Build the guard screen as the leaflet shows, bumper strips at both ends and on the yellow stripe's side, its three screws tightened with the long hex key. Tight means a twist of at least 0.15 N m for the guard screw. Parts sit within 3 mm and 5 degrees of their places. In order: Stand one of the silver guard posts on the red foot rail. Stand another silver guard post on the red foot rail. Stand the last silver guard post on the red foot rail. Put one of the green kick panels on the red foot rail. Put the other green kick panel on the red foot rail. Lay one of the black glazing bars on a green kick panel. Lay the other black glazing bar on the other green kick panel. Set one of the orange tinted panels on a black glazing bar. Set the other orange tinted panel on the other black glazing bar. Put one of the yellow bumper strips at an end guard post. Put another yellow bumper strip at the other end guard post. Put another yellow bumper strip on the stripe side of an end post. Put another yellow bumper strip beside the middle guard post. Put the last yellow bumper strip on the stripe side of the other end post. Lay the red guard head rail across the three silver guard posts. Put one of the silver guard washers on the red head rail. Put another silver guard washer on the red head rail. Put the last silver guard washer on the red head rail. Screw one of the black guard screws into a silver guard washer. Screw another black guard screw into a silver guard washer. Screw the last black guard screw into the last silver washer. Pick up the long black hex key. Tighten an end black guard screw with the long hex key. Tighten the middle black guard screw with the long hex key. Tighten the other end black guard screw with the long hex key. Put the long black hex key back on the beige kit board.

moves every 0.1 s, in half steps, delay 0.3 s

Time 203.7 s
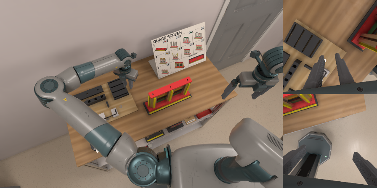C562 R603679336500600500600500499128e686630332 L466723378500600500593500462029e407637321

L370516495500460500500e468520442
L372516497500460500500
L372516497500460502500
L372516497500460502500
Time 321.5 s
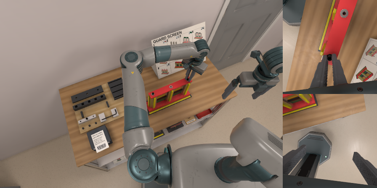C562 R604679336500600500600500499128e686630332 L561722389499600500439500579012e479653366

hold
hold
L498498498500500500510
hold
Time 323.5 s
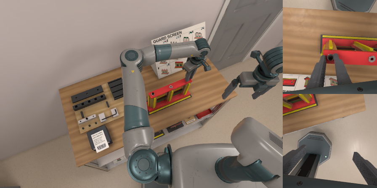C562 R604679336500600500600500499128e686630332 L561720389500600499425499434022e479650366

L478458490500468500500e480472494
L448450482500478498500e450466488
L416458473500472498503
L390478467500464500500
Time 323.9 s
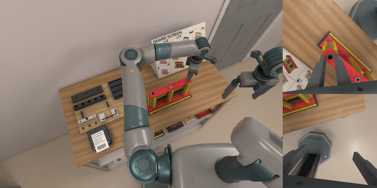C562 R604679336500600500600500499128e686630332 L561717389500600500475500403022e479648366

L378500461500460500500
L376510461498458500500
L376512461498458500500
L376510461498458502500
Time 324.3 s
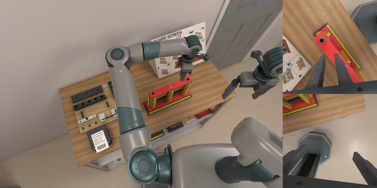C562 R604679336500600500600500499128e686630332 L546711384500600500494500400025e466642363

L376510459498458502500e390504441
L376510459498458502500e394502435
L376510461500458500500
L378510461500458500500
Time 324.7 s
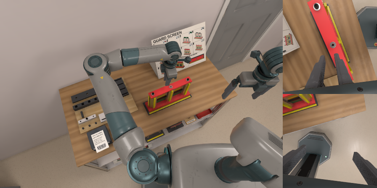C562 R604679336500600500600500499128e686630332 L523713378501600500520500402025e444644354

L378512461498458500500
L378512461498458502500
L378510461498458502500
L378510461500458502500e415514399
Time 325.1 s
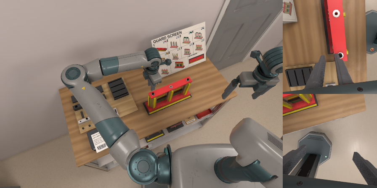C562 R604679336500600500600500499128e686630332 L501716371501600501545500411025e424645341

L378510459500456500500e425510394
L378510461500456500500
L378510461500458500500
L378510461498458502500
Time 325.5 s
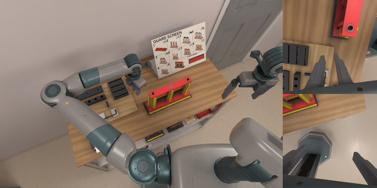C562 R604679336500600500600500499128e686630332 L478718365501600500567500426025e407648324

L378510461498458502500
L380510461500458502500
L380510461500458502500
L380510461500458502500
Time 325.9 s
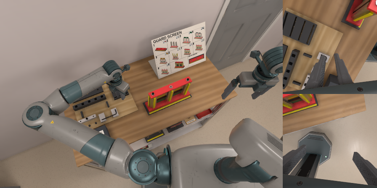C562 R603679336500600500600500499128e686631332 L456720358501600500585499447025e394651302

L378510461500458502500
L378510461500458502500
L378510461500458502500
L380510461500458502500
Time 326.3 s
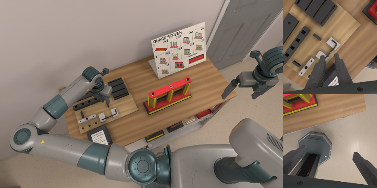C562 R603679336500600500600500499128e686631332 L434722351501600500596499471025e387655282

L386522463500458502500
L394542465500462502500
L416568471500470502500
Re500502502 L446594480500482502500e500512484
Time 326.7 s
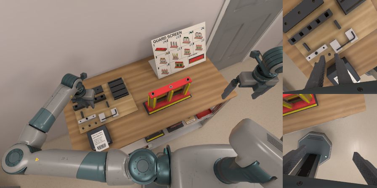C562 R603679336500600500600500499128e686631332 L411725345501600500600499498025e385657265

L474612490500490502500
L492618496
L500604498
L502578498
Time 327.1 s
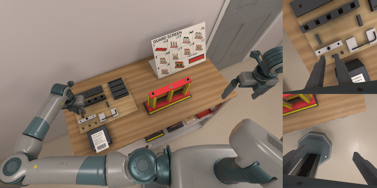C562 R603679336500600500600500499128e686631332 L397738340501600500599499515025e385658257

L502546498
hold
hold
hold
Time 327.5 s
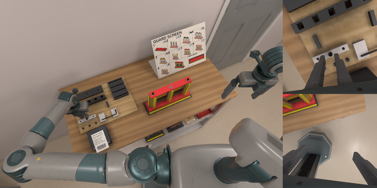C562 R603679336500600500600500499128e686631332 L396756340500600499599500516025e385660261

hold
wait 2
L506496500
hold
L506496500
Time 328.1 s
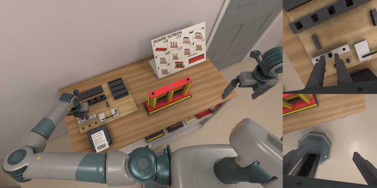C562 R603679336500600500600500499128e686631332 L396758340500600500599500516025e385660261

hold
hold
L502500498
L502506498
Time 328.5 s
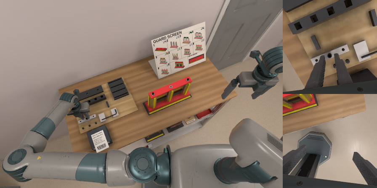C562 R603679336500600500600500499128e686631332 L397758340500600500599500516025e385660262

L502514498
L502520498
L500522498
L500518498
L502512498
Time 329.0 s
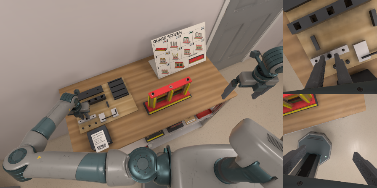C562 R603679336500600500600500499128e686631332 L397759341500600500599500516025e385660262

L502504498
hold
hold
L502498498502502500475
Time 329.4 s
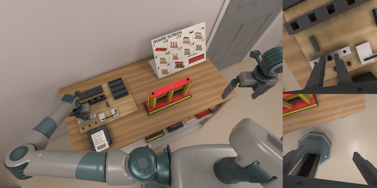C562 R603679336500600500600500499128e686631332 L397763341500600500599500516025e385660264

hold
L502498498
L502498498500500500500
L502488498
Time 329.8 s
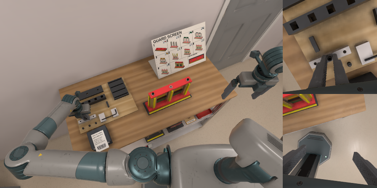C562 R603679336500600500600500499128e686631332 L397763341500600500599500515012e385660264

L502474498
L502444500
L502412498
L502386498
L502374498
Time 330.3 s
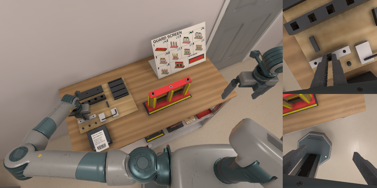C562 R603679336500600500600500499128e686631332 L397762341500600501599500515012e385660263

L510372500498498500500
L526374504498494500500
L554392512498488500500
L584420519498480500500
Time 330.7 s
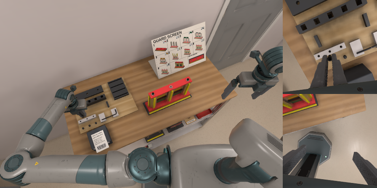C562 R603679336500600500600500499128e686631332 L397744341500600501599500515012e385659257

L608448525498474500500
L620468529500472500500
L626478531500472498500
Re502502500 L628484529500472498500e511486592
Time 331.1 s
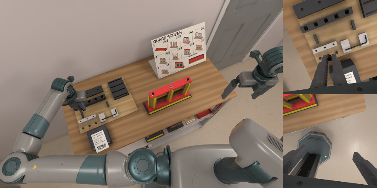C562 R603679336500600500600500499128e686631332 L405725343500600501598500522012e385657259

L628484529500470498500e515480598
L626482529500470500500
L628482529500470498500
L628484529500470498500
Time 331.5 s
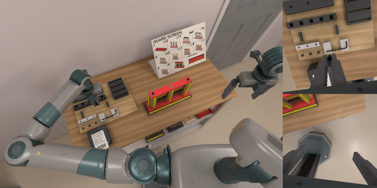C562 R603679336500600500600500499128e686631332 L427720348500600500592500539012e386656274

L626484531500470498500
L626484529500470500500e549476620
L628484529500470500500e557472620
L628484529500470500500e567472620
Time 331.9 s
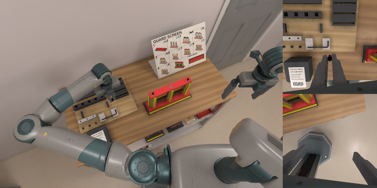C562 R603679336500600500600500499128e686630332 L449717354500600500583500556012e390652293

L626484531502472498500e575472614
L626484531500472498500
L626484529500470498500
L626484529500470498500
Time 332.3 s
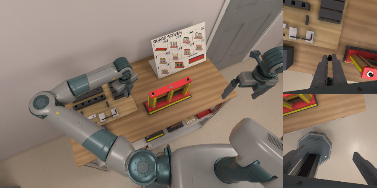C562 R603679336500600500600500499128e686631332 L472715360499600500571500570012e401647315

L626484529502470500500
L626484529502470500500e605474587
L624484529502470500500
L624484529502472498500
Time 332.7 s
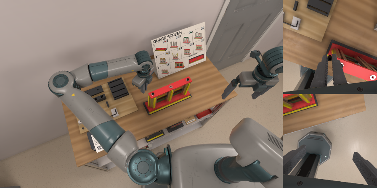C562 R604679336500600500600500499128e686630332 L495712366500600500557500582012e417643334

L622490529500472498500
L616502527500474498500
L592518521500478498500
L554532512502486498500
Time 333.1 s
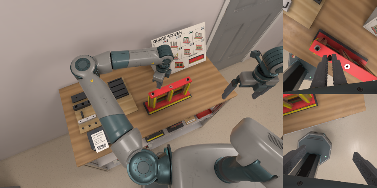C562 R604679336500600500600500499128e686630332 L518710371499600500541500591012e436638349

L520532504
L502520498
hold
hold
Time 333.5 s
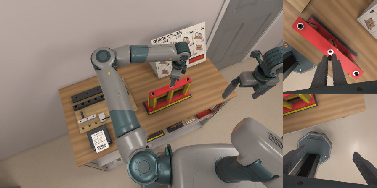C562 R604679336500600500600500499128e686630332 L536712376499600500528501596012e453639358

hold
hold
hold
hold
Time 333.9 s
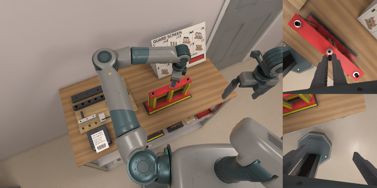C562 R604679336500600500600500499128e686630332 L536715376500600500527500596012e453641358

L496498496
hold
L496500496
hold
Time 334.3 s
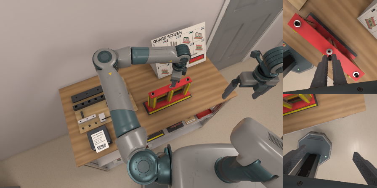C562 R604679336500600500600500499128e686630332 L536715376500600500527500596012e453641358

hold
L498498498
hold
L496500498500496500500
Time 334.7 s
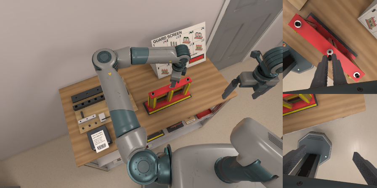C562 R604679336500600500600500499128e686630332 L536715375500600500527500596012e453641358

L492502500500488500500
L488504502500482500500
L486506502500478500500
L490508500500482500500
L494510500
L498510498
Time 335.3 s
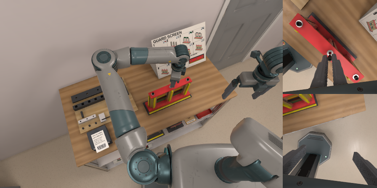C562 R604679336500600500600500499128e686630332 L535716376500600500521500598012e452641358

L498508498
L498506498
hold
hold
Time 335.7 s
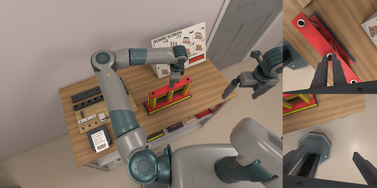C562 R604679336500600500600500499128e686630332 L534718376500600500513500599012e451642358

hold
L500502498
L500506498
L500508498
L500508498500506500500
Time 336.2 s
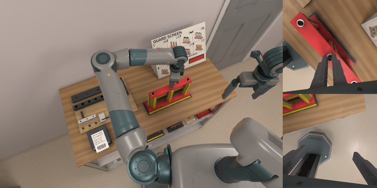C562 R604679336500600500600500499128e686630332 L533719376500600500513500599012e451643358

L500506498500546500500e504502502
L500502498502590500500
L500498498502620500500
L498498498502630500500
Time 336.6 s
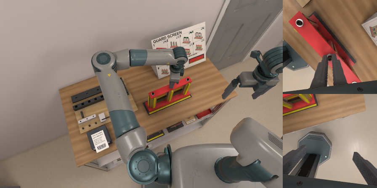C562 R604679336500600500600500499128e686630332 L534720376500600500514500599012e451644358

L498498500500632500500
L498498500500632498500
L500498500500632498500e498510500
L500500498502634498500
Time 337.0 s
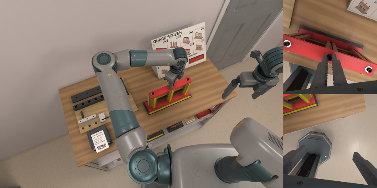C562 R604679336500600500600500499128e686630332 L534721376500600500571500570012e451645358

L500500498502634500500
L500500498502634500500
L500500498500632500500e504506502
L500500498500634500500
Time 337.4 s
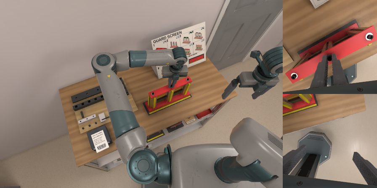C562 R604679336500600500600500499128e686630332 L533721377500600500599500484012e451647358

L500500498500634500500
L500500498500634500500
L500500498500632500500
L500500498500632500500
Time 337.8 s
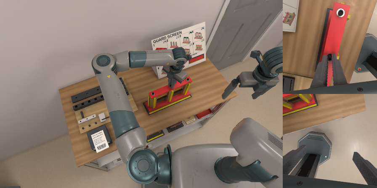C562 R604679336500600500600500499128e686630332 L534721377500600500563500422012e451647358

L500500498500634498500e500506500
L500500498500634498500
L500500498500634500500
L500500498502634500500
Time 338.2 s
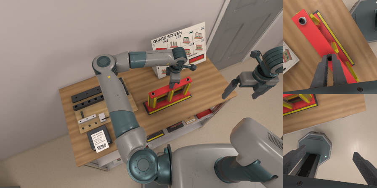C562 R604679336500600500600500499128e686630332 L534721377500600500485500401012e451650358

L500500498502634500500
L500500498500632500500e504502502
L500500498500632500500
L500500496500634500500
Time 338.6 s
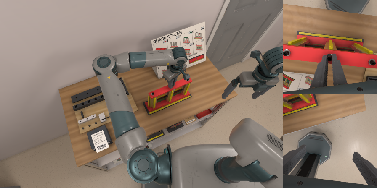C562 R604679336500600500600500499128e686631332 L534721377500600499416500446012e451650358

L500500496500634500500
L500500498500634500500
L500500498500632500500
L500500498500626500500e500500500
